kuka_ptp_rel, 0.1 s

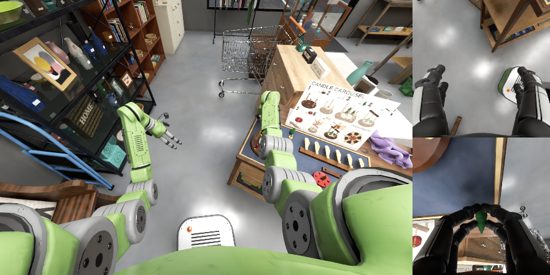R joints 19 40 17 37 147 83 90, 708 -453 51, 32 -28 -90, 65 76 0, 0, tips 18 -7 146, 18 6 146, -18 14 147, -18 -14 147. L joints 7 22 3 102 144 153 153, 560 142 128, 19 -42 -89, -88 -47 3, 126, tips 18 74 147, 18 -74 147, -18 -74 147, -18 74 147. Torso joints 764. Base. Camera 107 -8 740, 57 -6 -82, -10 -100 0

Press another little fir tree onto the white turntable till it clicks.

R: PTP_REL {A1 0.02, A2 0.11, A3 -0.02, A4 -0.06, A5 -0.01, A6 0.04, A7 -0.05}
